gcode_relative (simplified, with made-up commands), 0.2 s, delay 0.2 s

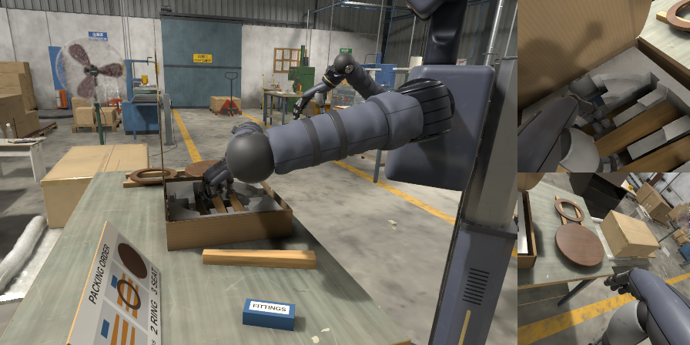R 448 -248 266, 0 0 -100, 100 0 0, 96, tips 15 -12 123, 21 106 124, 4 106 125, -13 107 122, -28 104 102. L 576 167 63, 6 -24 -97, -72 -68 12, 39, tips 15 -20 124, 23 -74 126, 6 -74 125, -10 -41 64, -21 -39 59. Base. Camera 44 923 428, 44 -85 -30, -88 -47 3

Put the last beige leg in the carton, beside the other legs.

T2 G91 G1 X-1.1 Y7.8 Z19.1 A1.4 B0.4 C0.0 S39.2
T2 M100 (ring) 0.1 0.5 0.9
